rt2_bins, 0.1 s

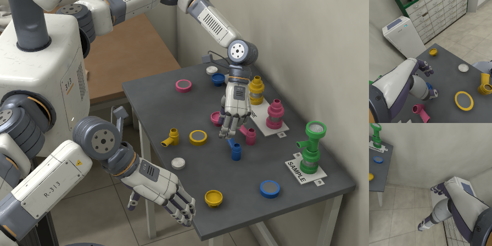R 400 -330 319, 0 0 -100, 100 0 0, 96, tips 15 -12 123, 21 106 124, 4 106 125, -13 107 122, -28 104 102. L 489 171 106, -26 -5 -97, -23 97 1, 45, tips 15 -17 125, 24 -77 126, 7 -77 125, -10 -41 66, -22 -40 59. Base. Camera 561 -1046 1186, -11 74 -66, 99 14 -1

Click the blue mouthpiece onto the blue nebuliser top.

0 128 128 128 128 128 128 0 128 128 128 128 128 128 128 128 128 128 128 128 128 128 128 137 126 121 132 115 140 150 128 128 128 128 128 128 128 128 128 128 129 127 128 128 128 128 128 128
